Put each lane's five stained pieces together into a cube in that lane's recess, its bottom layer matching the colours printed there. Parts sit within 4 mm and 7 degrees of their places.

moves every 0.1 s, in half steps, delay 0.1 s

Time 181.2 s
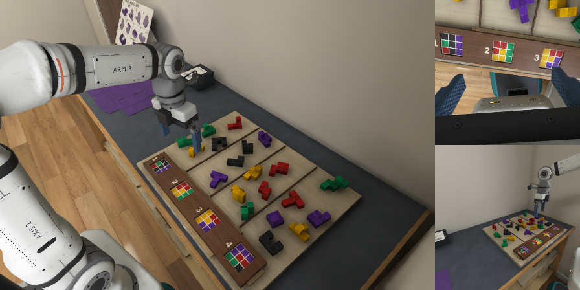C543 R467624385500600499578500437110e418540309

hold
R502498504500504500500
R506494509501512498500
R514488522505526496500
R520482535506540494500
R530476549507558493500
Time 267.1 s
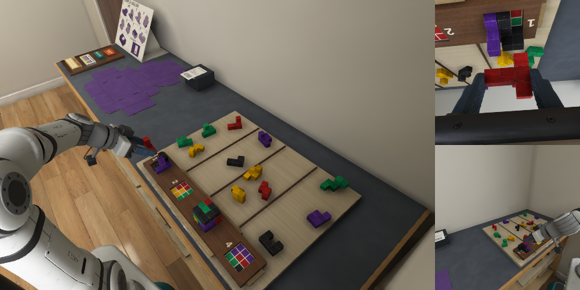C543 R433650407555572542439500579056e418567300

R500532500
R500520500
hold
hold
hold
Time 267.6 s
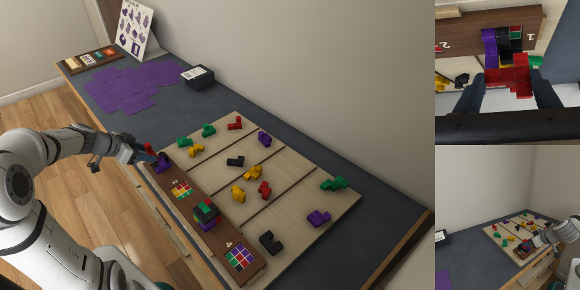C543 R433656407556571543439500579056e418567303

R499508497
R501518496
R499526497
R499530502
R500532500
R503532499
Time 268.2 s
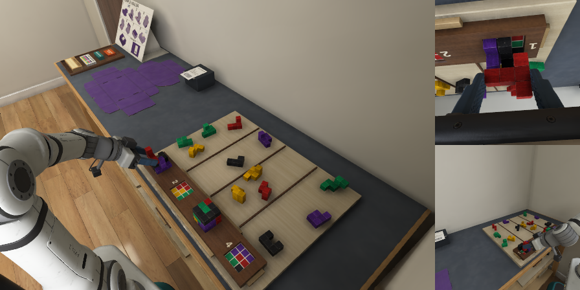C543 R433662407556571543439500579056e417566307

R504524498
R500518500
R498514499
R497510501
hold
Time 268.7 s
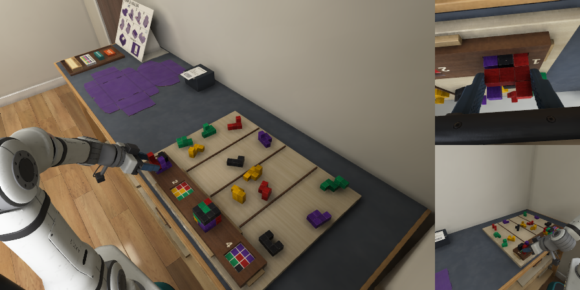C543 R433667407556571543439500579056e416567310

R500502500
hold
hold
R500502500498500499510
R500502500498500499506
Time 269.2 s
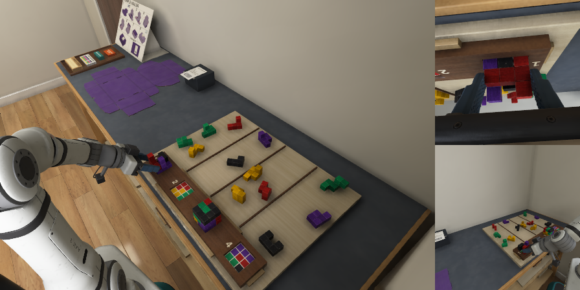C543 R433667407556571543439500579056e416567310

hold
hold
R495492497
R487482491
R480468484
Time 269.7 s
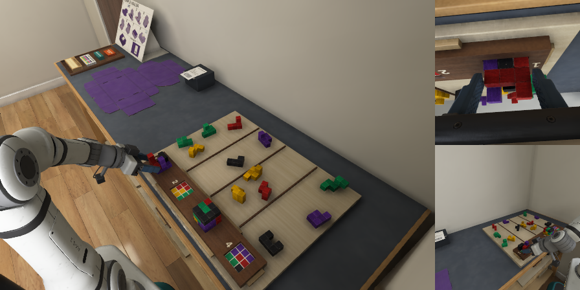C543 R433667406556571542439501579062e416567309

R476456482
R482448483499500502466
R493444493
R511456498500504500500
R532476499501510498500
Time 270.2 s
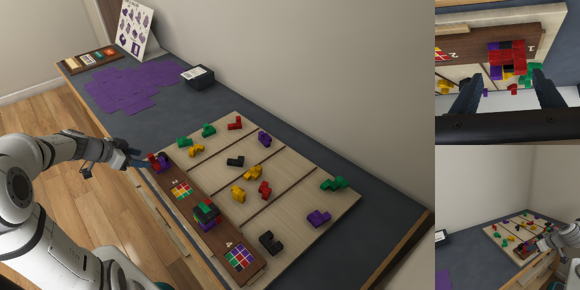C543 R429654403556571542439501579055e419567299

R560492500502520497500
R590498498503530495500
R613500496503536495500
R631500494503542492500
R640500495503546492500
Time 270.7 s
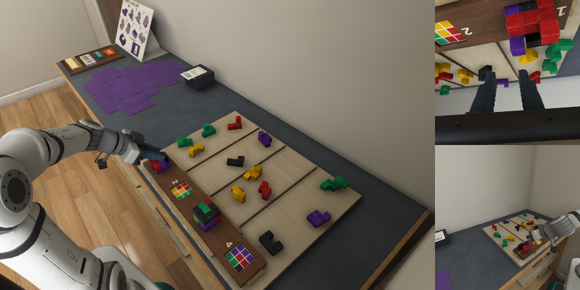C543 R450653402566569529459500591028e417566305

R643500495501546491500
R643498495501546491500
R643498495501546491500
R643500495499546490500
R643500495499546490500
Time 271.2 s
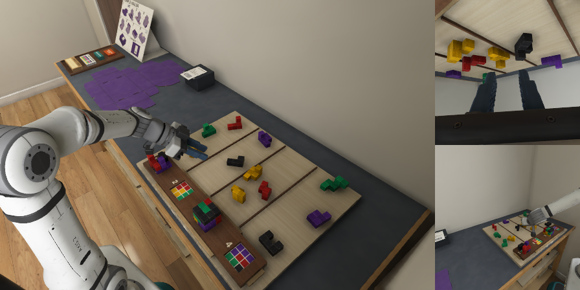C543 R487653401577564500500501600028e423568325

R644500497499546490500
R644500497499546490500
R643500495497546491500
R643500495497546491500
R642500496497546491500
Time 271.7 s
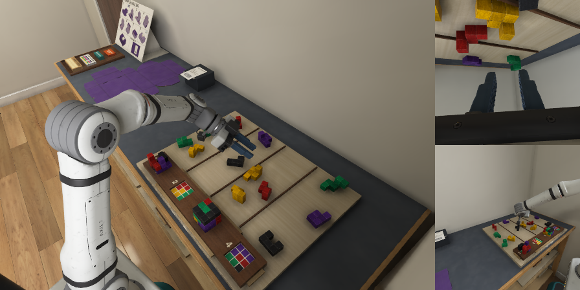C543 R525653399574558466540501591028e442579348

R642500496496544492500
R635500496496542492500
R623500496496538492500
R605500498496532495500
R586500497496528495500
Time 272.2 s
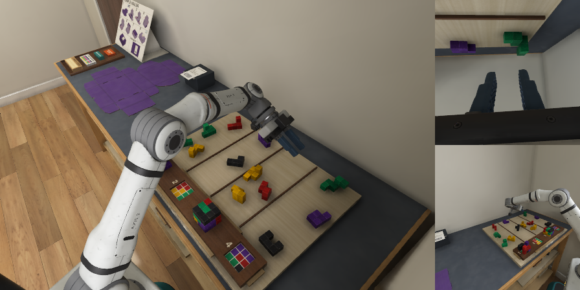C543 R559653398559552439572501570028e468603365

R566500498496522495500
R546500500498514496500
R529506500499508497500
R516518498
R507530500498502499500
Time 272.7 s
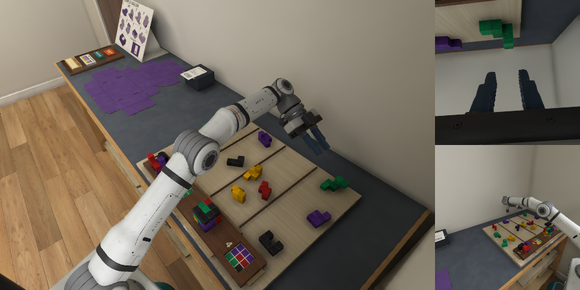C543 R573654398550550429581500558028e479622371

R502532501
R500526500
R500512500
hold
hold
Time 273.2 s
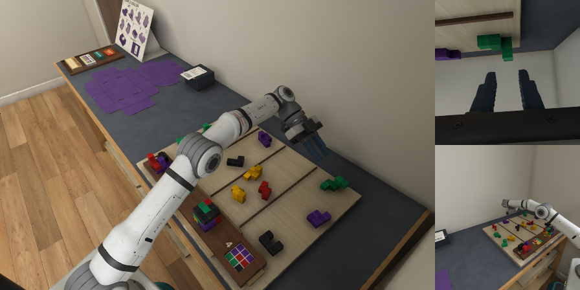C543 R573660398550549429582500558028e480623372

hold
R511512483
R522524467
R533532455
R533534455
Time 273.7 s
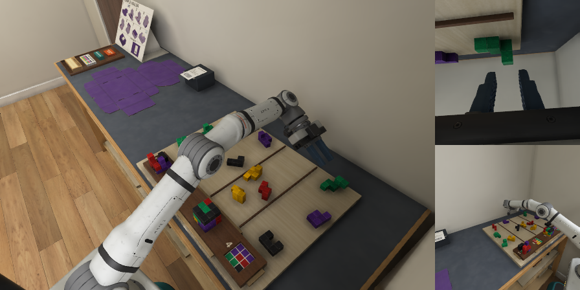C543 R577665392550549429582500558028e482622369

R531532458502500501500
R524524463
R518516473
R512512482
R507508490
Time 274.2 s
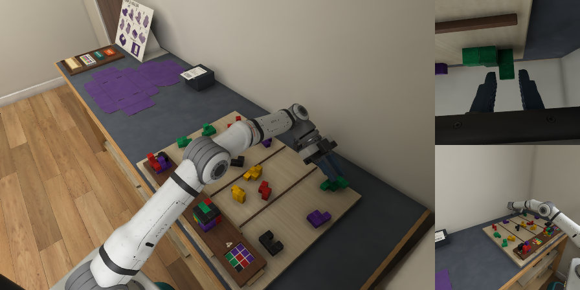C543 R583671383550550429582500558028e485622365

hold
hold
R500498500500500500483
hold
hold
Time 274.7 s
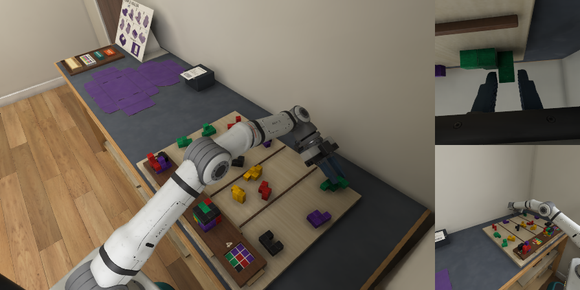C543 R584671383550550429582500558018e485622365

hold
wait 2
R500486500
R498470499501500498500
R494450501503502495500
R489444505506506492500
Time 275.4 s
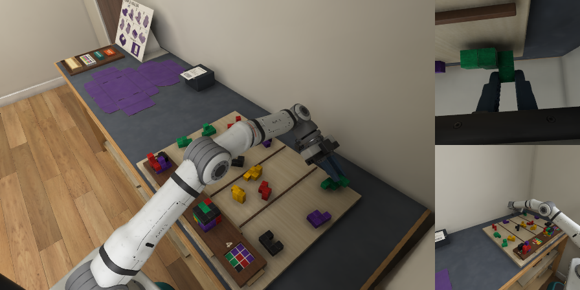C543 R584667383550550429582499558018e484619364

R479460510514514483500
R468484512523524472500
R453500517534534460500
R444508523541542453500
R437510525544546448500
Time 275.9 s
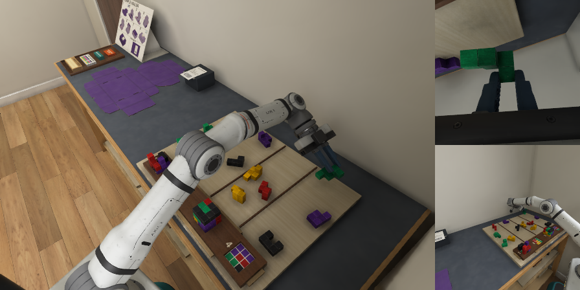C543 R575661386549552430587469537018e479613365

R436512524545548443500
R433512525545550443500
R435510526545552443500
R436512524545552443500
R436512524544552445500
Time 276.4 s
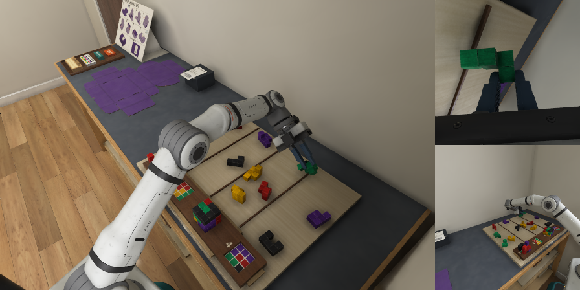C543 R558664393546557431562425479018e470606366

R436510524544552445500
R440510525543552447500
R447510522536546454500
R457508517527536463500
R471504512519526475500
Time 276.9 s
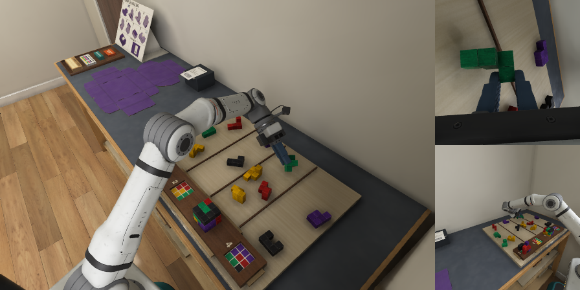C543 R543667399543560433506424436018e463602368

R481502507513516484500
R492502502506508492500
R497500501
hold
hold
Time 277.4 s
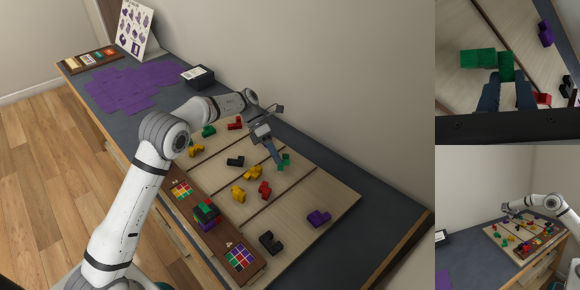C543 R539667401543561433491429430018e462602368

R501514498
R503526499
R503528499
R500518500503500499510
R498508499
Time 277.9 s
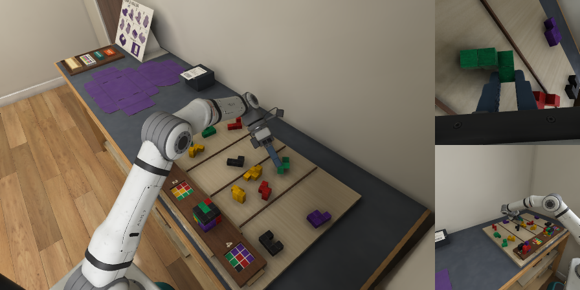C543 R540672401543561433491429430021e463603369

R498502499500498500500
hold
R500500500500500500500
hold
hold
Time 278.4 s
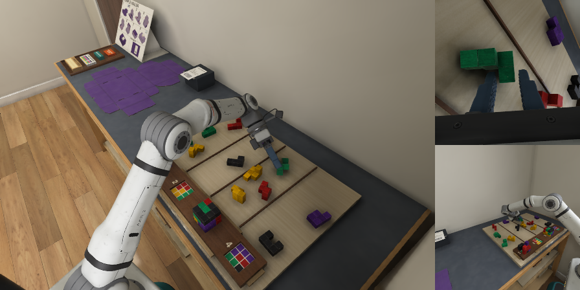C543 R540673401543561434492429430028e463603369

R494490508
R488482518
R487480520502498501500
R490482515503492502519
R496484507509480504500
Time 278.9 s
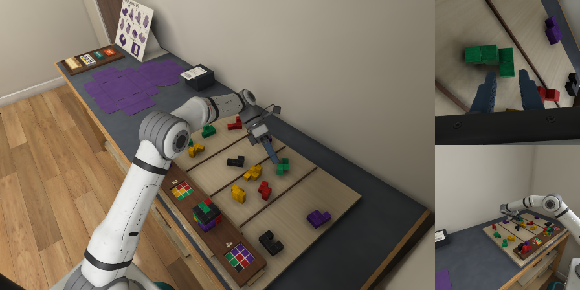C543 R538669404544562435494430429028e461602369

R501486498516466508500
R507486490525448517500
R509484487532434524500
R507480486532428531500
R507478486529426536500
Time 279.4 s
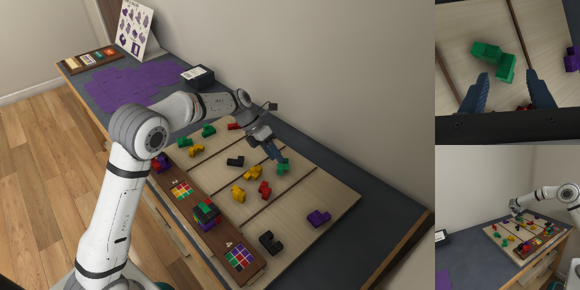C543 R539665402553581476541450423047e452583349

R508480488523432537500
R509480487517438536500
R509484489509440537500
R509484489505438539500
R507484490500440539500
